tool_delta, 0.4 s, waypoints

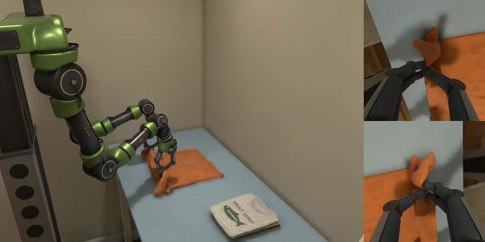R -114 802 1293, -22 95 -22, -92 -27 -27, 0, tips 0 -6 142, 12 6 144, -12 6 144. L -200 802 1520, -30 95 2, 95 30 3, 0, tips 0 6 142, 12 -6 145, -12 -7 145. Base. Camera 1693, -1 39 92, 100 3 0

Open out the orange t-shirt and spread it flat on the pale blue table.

R489461541505493498500t500519489i500484493m500484492 L505540541494496501500t500480488i500517491m500517491 B500500500
